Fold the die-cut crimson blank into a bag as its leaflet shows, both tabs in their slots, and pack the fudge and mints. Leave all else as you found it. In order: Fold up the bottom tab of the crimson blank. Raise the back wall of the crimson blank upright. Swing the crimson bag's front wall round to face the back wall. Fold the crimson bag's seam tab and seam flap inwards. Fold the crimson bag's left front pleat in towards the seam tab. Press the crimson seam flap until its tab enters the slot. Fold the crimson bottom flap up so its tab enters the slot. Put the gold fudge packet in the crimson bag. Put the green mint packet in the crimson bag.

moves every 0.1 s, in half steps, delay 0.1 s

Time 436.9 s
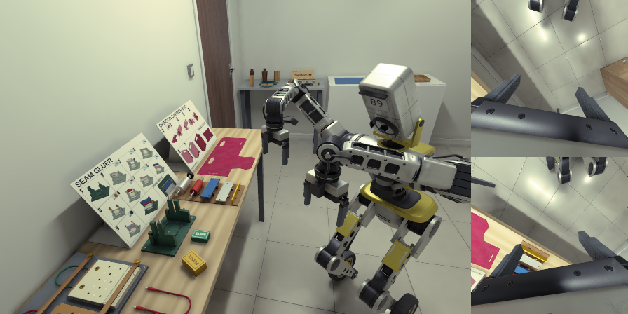C529 R527631478500600500554500416110e560581542 L551636397500600500553500415110e616592370

hold
R500496500 L500496500
R500486500e500486500 L500486500e500486500
R500472500e500470500 L500472500e500470500
R500460500e500460500 L500460500e500460500
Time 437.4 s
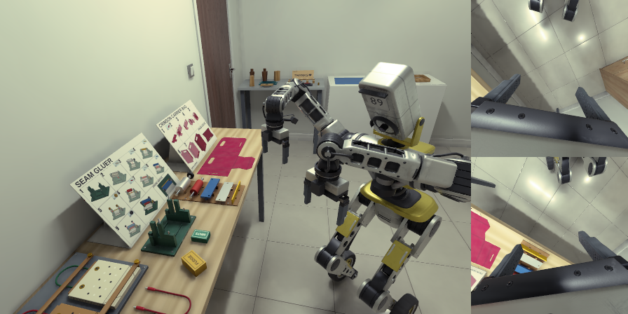C529 R527626478500600500553500416110e560578542 L551631397500600500553500415110e616589370

R500450500e502456498 L500450500e500456502
R500450500e502456498 L500450500e500456502
R500456500e500458500 L500456500e500458500
R500458500e500458500 L500458500e500458500
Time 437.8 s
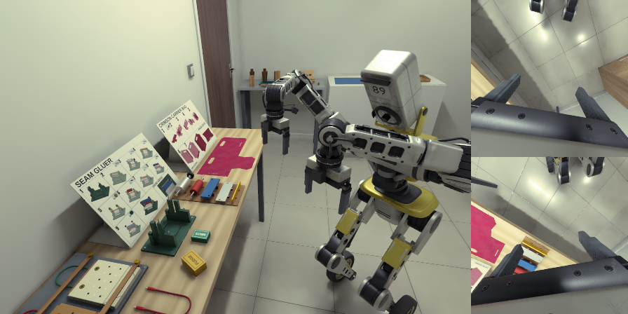C529 R527617478500600500554500416110e560568542 L551622397500600500553500415110e616580370

R500458500e500458500 L500458500e500458500
R500460500e500458500 L500460500e500460500
R500462500e500460500 L500462500e500460500
R500460500e500460500 L500460500e500460500
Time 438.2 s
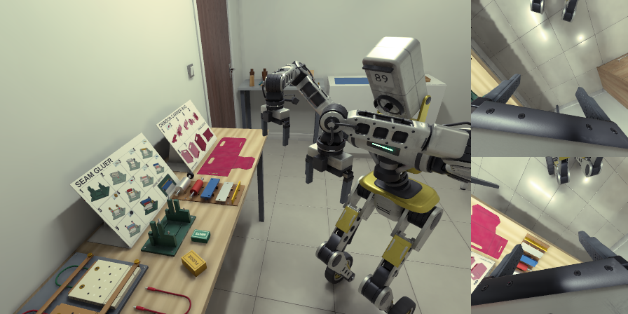C529 R527608478500600500554500416110e560559542 L551613397500600500553500415110e616571370

R500458500e500460500 L500458500e500460500
R500460500e500460500 L500460500e500460500
R500464500e500460500 L500464500e500462500
R500468500e498462502 L500468500e500462498
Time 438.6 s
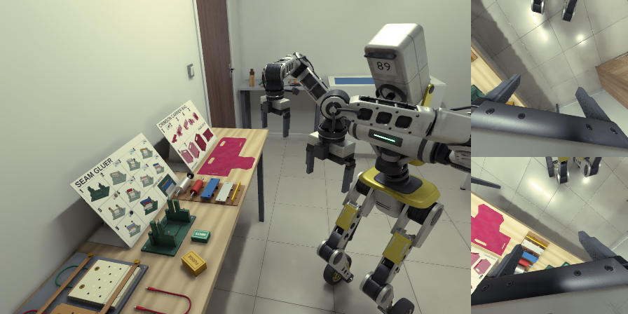C529 R527598478500600500553500416110e560550542 L551603397500600500553500415110e616562370

R500478500e496468502 L500478500e500470496
hold
hold
hold
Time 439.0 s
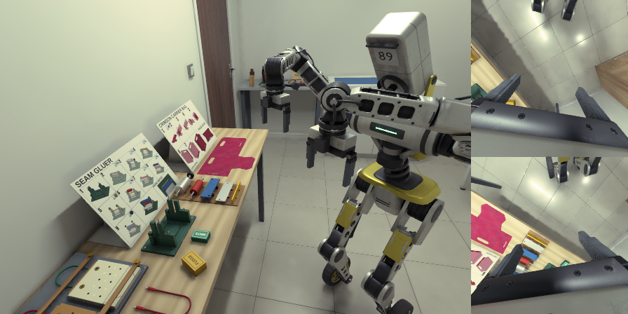C529 R527597478500600500553500416110e560546542 L551602397500600500553500415110e616558369

hold
hold
R500498500
B500500496
B501500490
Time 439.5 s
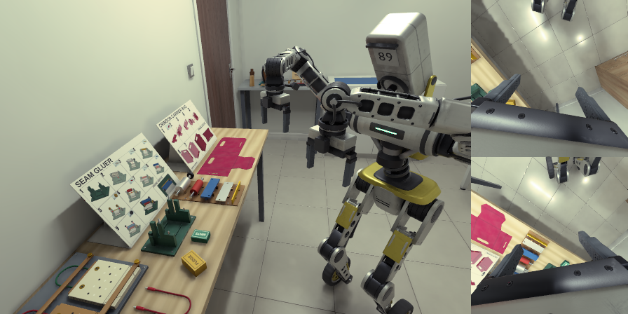C529 R527596478500600500553500415110e560546542 L551602397500600500553500415110e616558370

B501500483
B502500477
B502500471
B502500465
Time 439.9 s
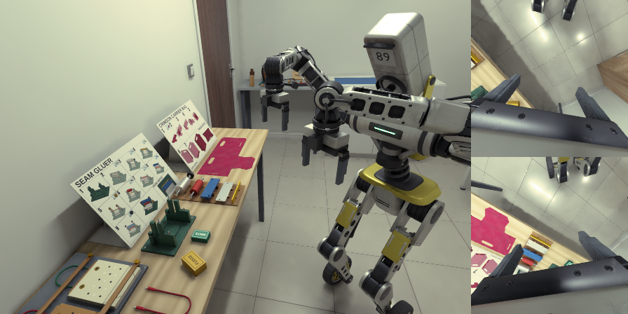C529 R527596485500600500547500412110e564546547 L545601403500600500547500412110e609558371

R500500502 B502500458
L500498502 B503500453
L498500502 B504500448
B504500442
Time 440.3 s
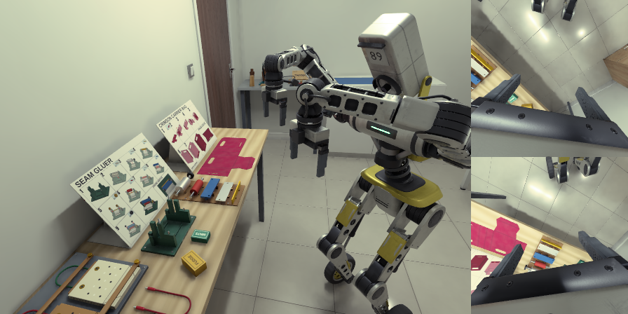C529 R530596499500600500537500407110e575547557 L537601415500600500537500407110e595558376

B504500437
B504499433
B505499430
R500500502 B505500426
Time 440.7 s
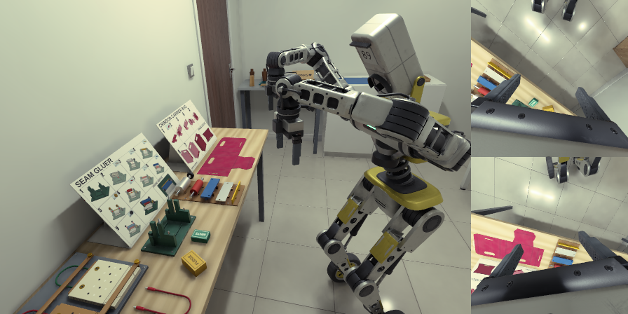C529 R536596519500600500518500402110e593547568 L527601436500600500518500402110e576558387

B505500423
B505500421
L500498502 B506499419
B506499417
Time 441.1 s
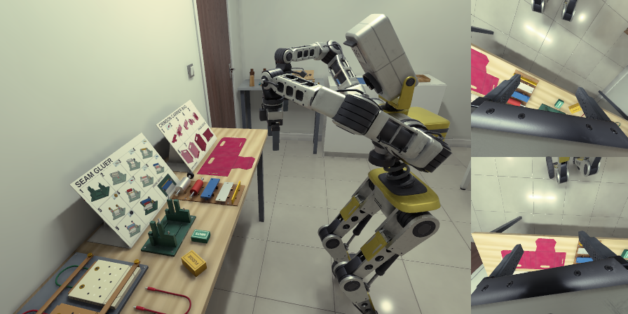C529 R551596545500600500491500400110e616547576 L521601466500600500491500400110e556558405

B505500415
B505500415
B506500415
B506499416
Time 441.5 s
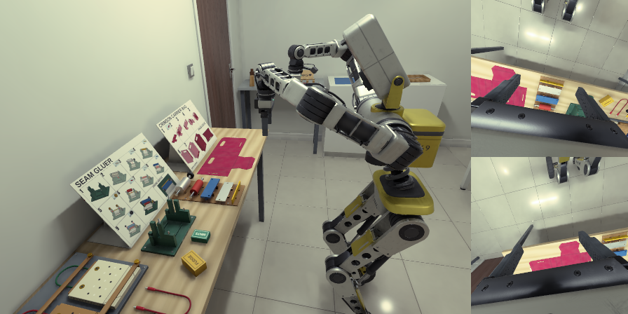C529 R569596562500600500469500405110e643547578 L522601493500600500469500405110e541558428

B505499417
L502500500 B505500419
B505500421
B505500423
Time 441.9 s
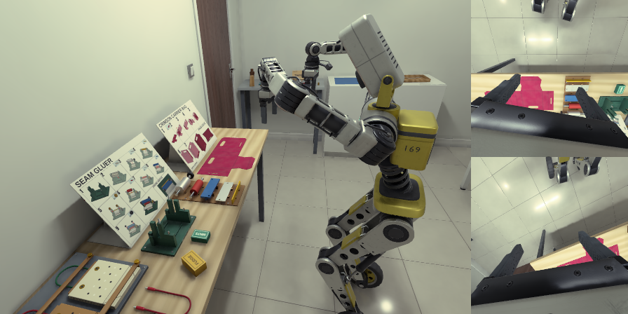C529 R596596578499600500444500417110e668547574 L531601524500600500444500417110e532558453

B505499426
B505500429
B505500433
B504500438
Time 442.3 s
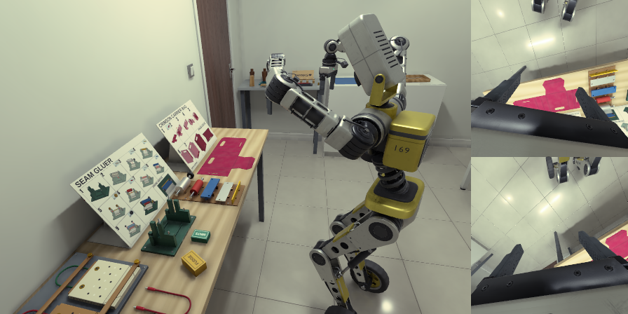C529 R616596584499600500429500430110e688547565 L543601544500600500429500430110e530558477

B504499443
B503500448
B503500453
L498500498 B503500458
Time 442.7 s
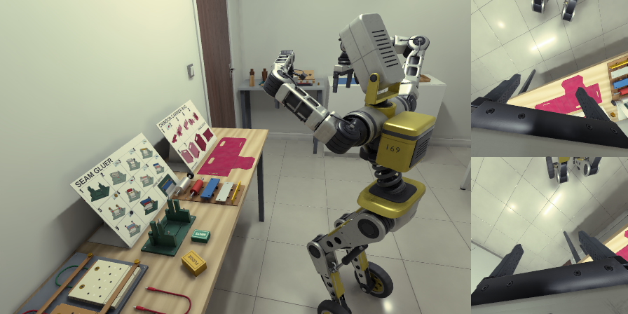C529 R637596586500600500417500444110e702547556 L557601561500600500417500444110e532558494

R498500500 B503500464
B502500471
B501500477
B501500484
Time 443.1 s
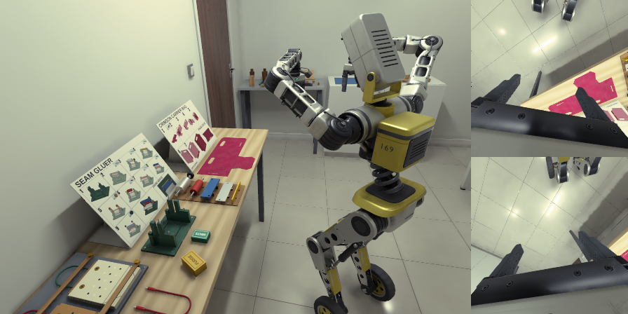C529 R647596586500600500412500452110e709547549 L565601568500600500412500452110e534558504

R498500500 L498500498 B501500490
B502500496
B509500500
B522500501
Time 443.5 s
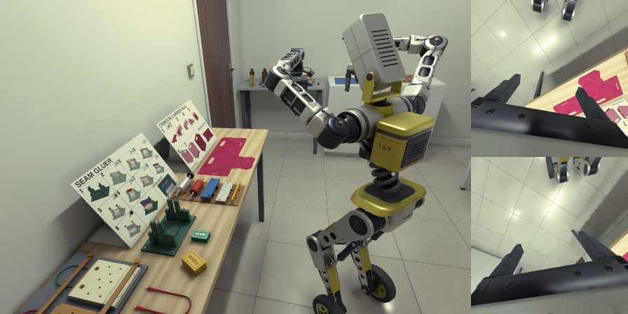C529 R649596586500600500411500453110e709546550 L566601569500600500411500454110e533558507

B537500500
B549500500
B556500500
B559500500
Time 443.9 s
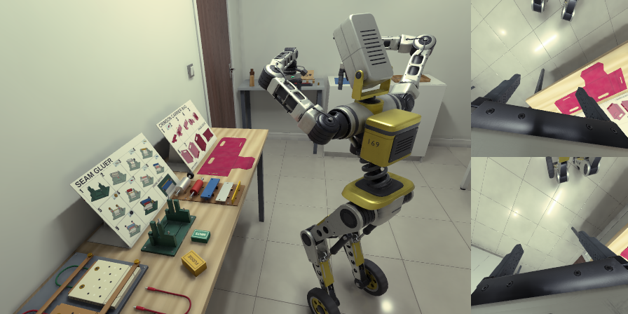C529 R640596601500600500412500453110e700546567 L558601584500600500411500453110e524558524

B557500500
B551500500
B542500500
B529500500
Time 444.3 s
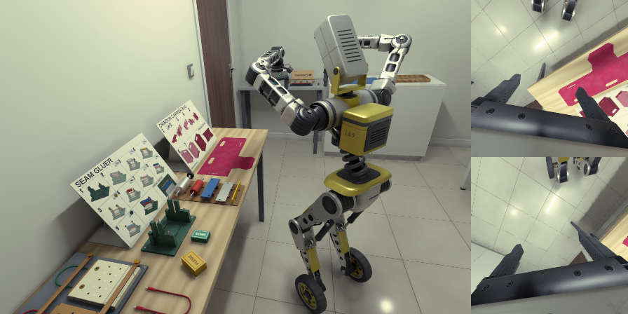C529 R628597625500600500412500453110e690546587 L546602608500600500411500453110e514558544

B514500500
B503500503
B499500511
B501500522
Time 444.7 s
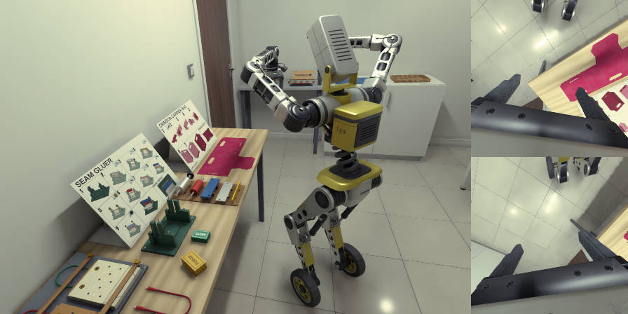C529 R625596628500600500412500452110e687546591 L543601609500600500412500452110e511558546

B504500533
R496500500 L496500500 B506500543
B507500551
B508500559
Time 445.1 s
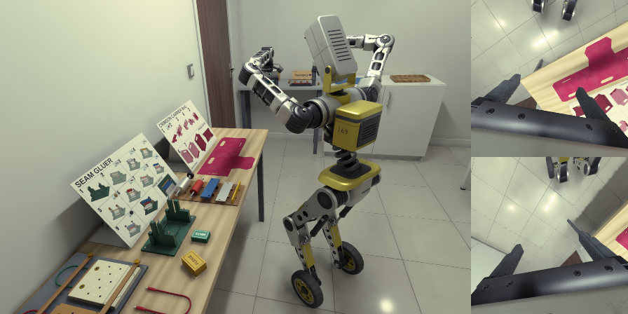C529 R610596631500600500419500442110e676546602 L530601603500600500419500442110e507558535

B509501566
B509501571
R498500500 B509501575
L500500498 B509500578
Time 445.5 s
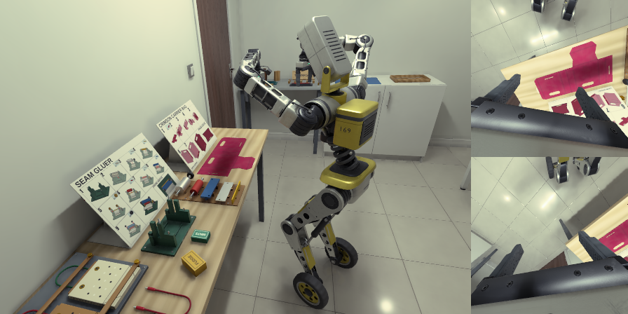C529 R582596632500600500433500426110e653546617 L511601587500600500433500426110e502558517

B510500580
B510501579
B510501577
B509501574
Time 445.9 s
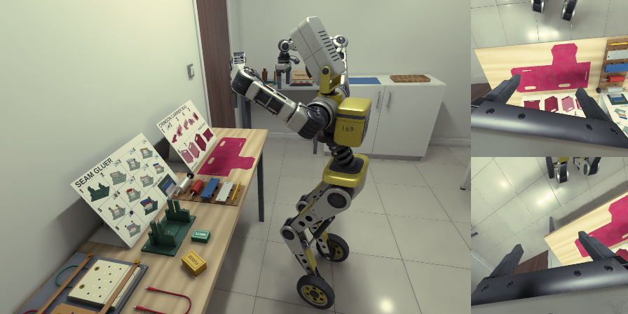C529 R556596627500600500450500413110e624546629 L495601568500600500450500414110e502558495

B508500570
B508500565
B507500558
B506501549
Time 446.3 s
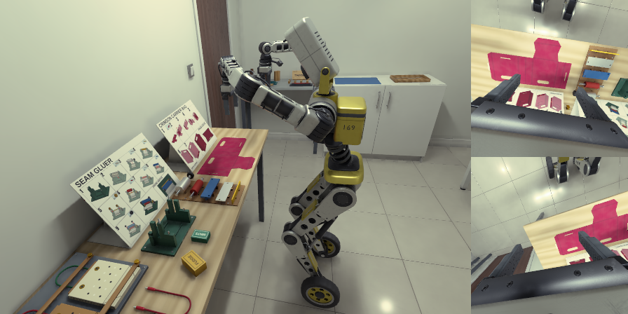C529 R529596616500600500471500404110e599546633 L483601545500600500471500404110e505558477

B505501540
L502500502 B504500530
R502500502 B502500520
L500500504 B501500510
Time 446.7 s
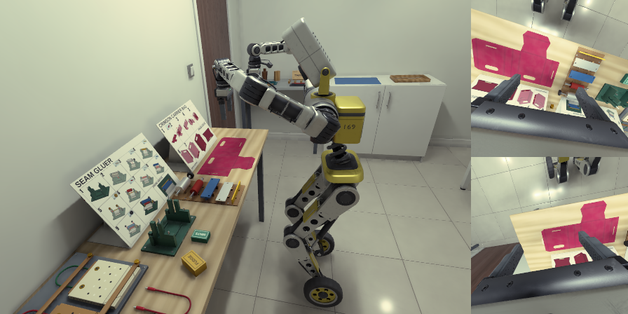C529 R519596609500600500480500402110e586546633 L480601535500600500480500402110e508558469

hold
hold
R500500502
hold
